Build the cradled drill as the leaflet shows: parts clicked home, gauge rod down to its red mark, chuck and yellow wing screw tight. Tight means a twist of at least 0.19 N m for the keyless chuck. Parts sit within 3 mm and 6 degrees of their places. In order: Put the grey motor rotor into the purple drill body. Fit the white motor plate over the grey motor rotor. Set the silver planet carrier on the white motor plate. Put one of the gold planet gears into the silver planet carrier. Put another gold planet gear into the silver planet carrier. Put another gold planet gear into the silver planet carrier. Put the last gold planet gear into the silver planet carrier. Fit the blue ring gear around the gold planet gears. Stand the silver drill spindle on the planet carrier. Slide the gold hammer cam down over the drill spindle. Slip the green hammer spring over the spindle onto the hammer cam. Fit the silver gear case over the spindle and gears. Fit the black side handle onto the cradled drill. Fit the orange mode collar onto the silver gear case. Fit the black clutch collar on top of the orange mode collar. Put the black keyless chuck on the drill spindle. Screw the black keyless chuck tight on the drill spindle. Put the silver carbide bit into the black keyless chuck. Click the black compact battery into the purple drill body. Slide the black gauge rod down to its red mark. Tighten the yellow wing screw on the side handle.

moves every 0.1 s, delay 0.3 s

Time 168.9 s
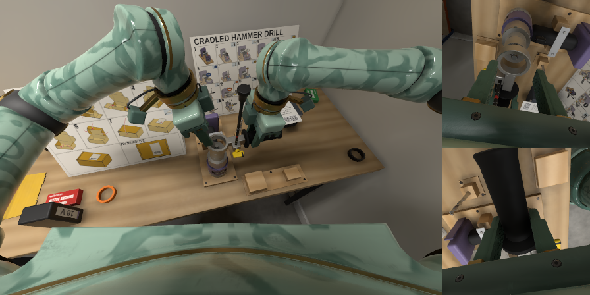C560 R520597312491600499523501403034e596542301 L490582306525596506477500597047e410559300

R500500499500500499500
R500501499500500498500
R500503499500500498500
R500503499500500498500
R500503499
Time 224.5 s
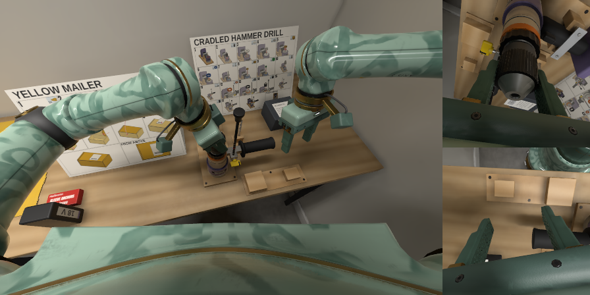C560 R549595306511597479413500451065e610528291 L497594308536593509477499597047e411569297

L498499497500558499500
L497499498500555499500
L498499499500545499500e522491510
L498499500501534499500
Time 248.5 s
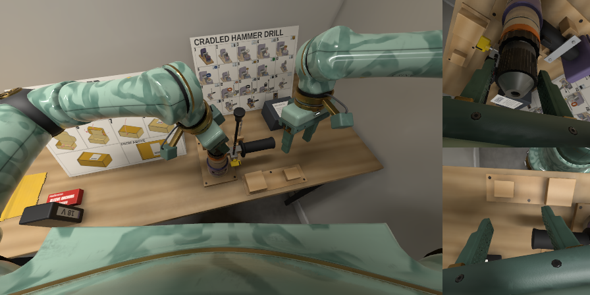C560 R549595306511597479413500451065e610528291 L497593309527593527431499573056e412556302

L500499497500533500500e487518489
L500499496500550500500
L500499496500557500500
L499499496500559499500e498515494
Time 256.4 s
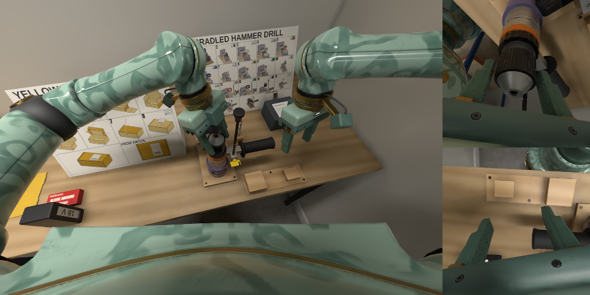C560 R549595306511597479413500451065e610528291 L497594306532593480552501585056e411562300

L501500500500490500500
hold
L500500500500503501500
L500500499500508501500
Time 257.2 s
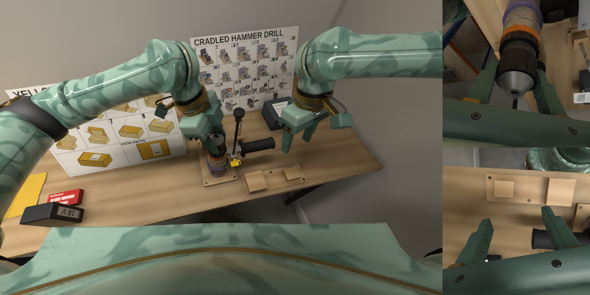C560 R549595306511597479413500452065e610528291 L497594306535593487535500594046e410561299

L500499499499508500500
L500499499500505500500
L500499500500504500500
L500499500499504500500
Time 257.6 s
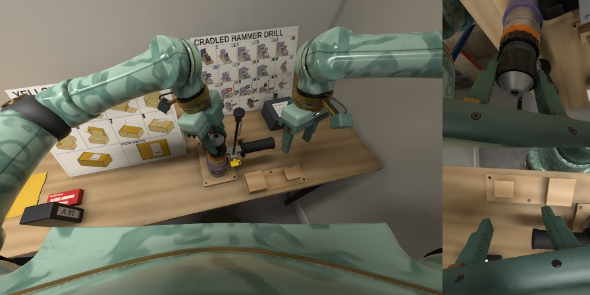C560 R549595306511597479413500451065e610528291 L497594306533593482547500589046e411561300

L500499499499504500500
L500499499499504500500
L500499499500504500500
L500499499500505500500e503503500
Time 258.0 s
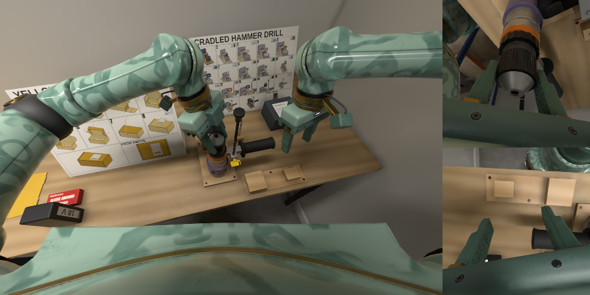C560 R549595306511597480413500451065e610528291 L497594306532593481551500586046e411561300

L500499499499505500500
L500499500499504500500
L500499500499504500500
L500499499500505500500
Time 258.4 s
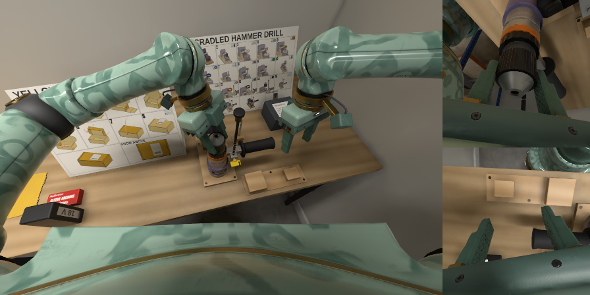C560 R549595306511597479413500451065e610528291 L497594306531593479555500583047e412562300

L500499499500507500500
L500500500500500500500
hold
hold
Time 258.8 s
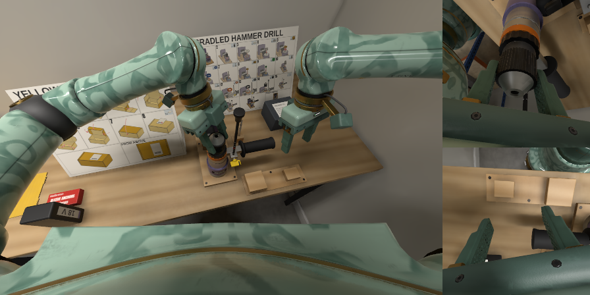C560 R549595306511597479413500451065e610528291 L497594306530593478559500581047e413562300

hold
hold
L500500500500499500510
L500500500500499501509
hold
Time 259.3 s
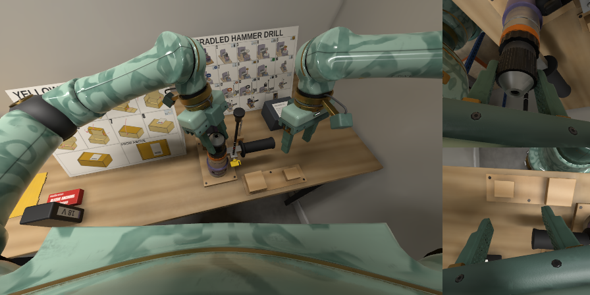C560 R549595306511597479413500451065e610528291 L497594306530593478559500581047e413562300

L500499499499500500500
hold
L500500500500500500500
L500500500
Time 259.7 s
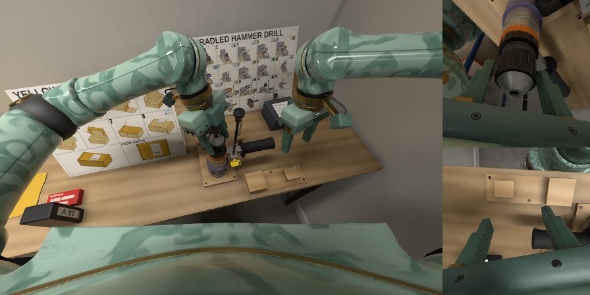C560 R549595306511597479413500451065e610528291 L497594306530593478558500581056e413562300

hold
hold
L500499499500500500487
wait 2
L500500500
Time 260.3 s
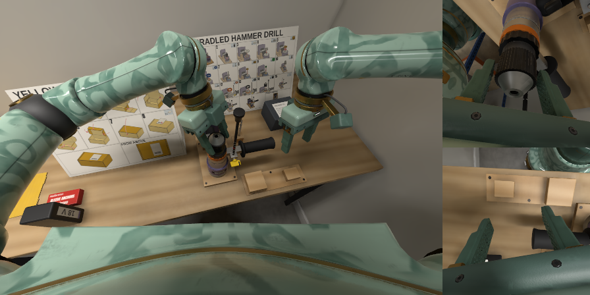C560 R549595306511597479413500451065e610528291 L497594306530593478558501581051e413562300

L500500500500501500500
L500500500500502500500
L500500500500503500500
L500500500500500500500
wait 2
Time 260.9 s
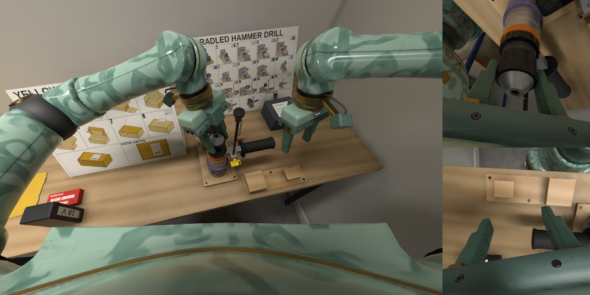C560 R549595306511597480413500451065e610528291 L497594306530593478559500581047e413562301

hold
hold
L500500500500500500500
L500500500500501500500
hold
hold
L500500500500502500500
hold
hold
L500500500500502500510
L500500500500502500509
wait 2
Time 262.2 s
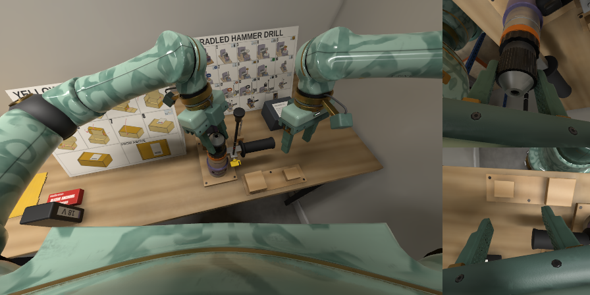C560 R549595306511597480413500451065e610528292 L497594306530593478559500580051e413562300

hold
hold
R504500500 L500489500
R509500499 L500478500
R509499499 L500470499
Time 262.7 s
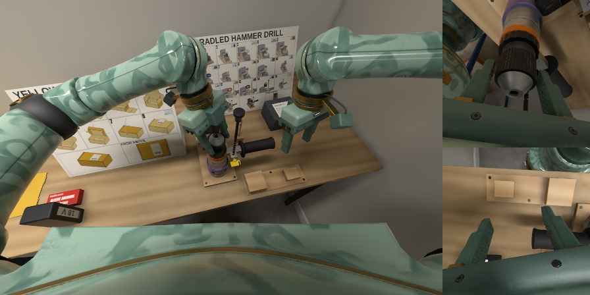C560 R549595306511597479413500451065e610528291 L497594306529593477560500580056e413562300

R506499499 L501467501500499501500
R503500500 L506473511502496503500
R501500500 L513482523504494506468
L520493533505492507500
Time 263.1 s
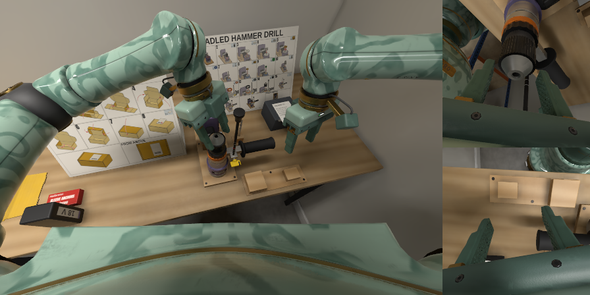C560 R552595306511597480413500451065e612528290 L497586306529593477560500580056e413555302

L524502539505491508500e537489509
L524512541506490509500
L524519540506490509500
L521528536506490509500
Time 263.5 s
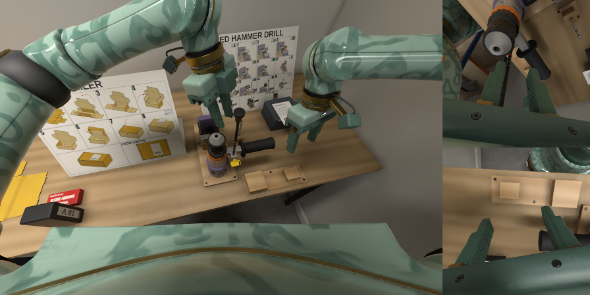C560 R553595306511597479413500451065e612528289 L502578315524596484554501584024e421544307

L516535530505490509500
L510538521505491508500
L506536512504492507500
L502529505503494505500
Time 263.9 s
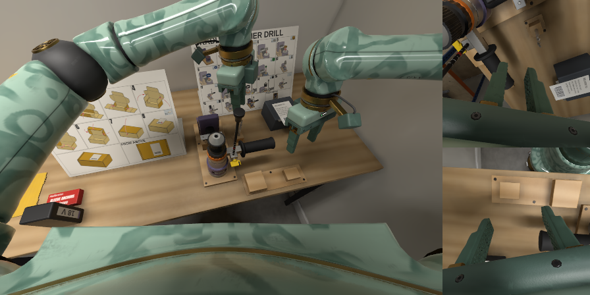C560 R553595306511597479413500451065e612528289 L512587334510599494539501592024e443544308

L500519502503496503500
L500509500
hold
L500500499500500500500
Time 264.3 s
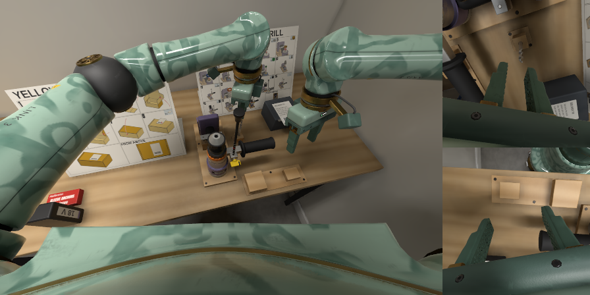C560 R552595306511597479413500451065e612528289 L514601339501600499529501596024e449549307

hold
L500501500
L502507502
L504514503
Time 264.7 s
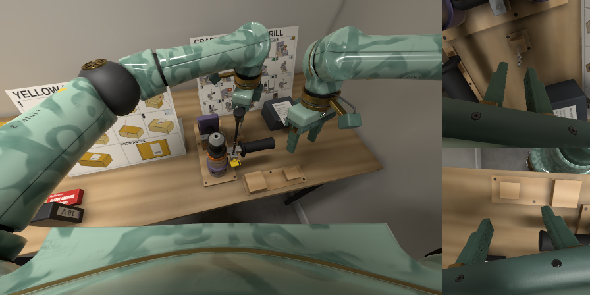C560 R553595306511597479413500451065e612528289 L515602339500600500528500596024e449550307

L503520502
L501524501
L501527500
L500528500
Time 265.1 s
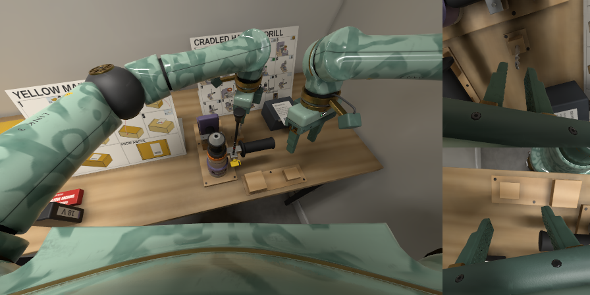C560 R553595306511597479413500452065e612528289 L516608340500600500528500596024e452553306

L500526500
L500523500
L500517500
L500511499
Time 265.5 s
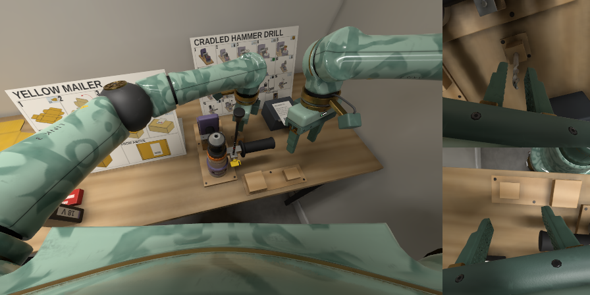C560 R553595306511597479413500451065e612528289 L516620340500600500528500596024e453560304

L500505499
hold
hold
hold
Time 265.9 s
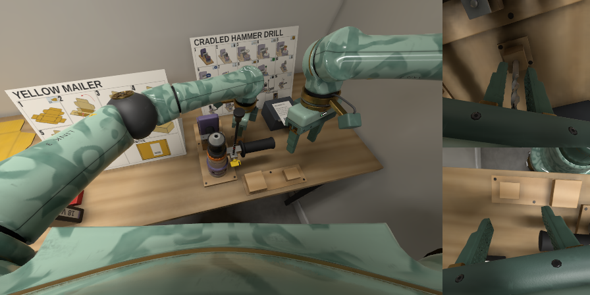C560 R553595306511597479413500451065e612528289 L516626340500600500528500596024e454563303

hold
L500499500500500500476
hold
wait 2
L500498500
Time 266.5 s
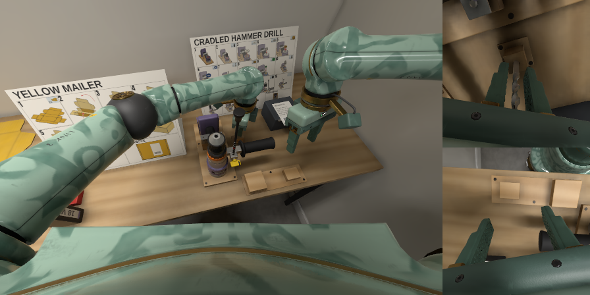C560 R553595306511597479413500451065e612528289 L516626340500600500528500596007e454563303

L500488499
L500476499
L499466499500498500500
L499458499500496500500
L498452497500494501500
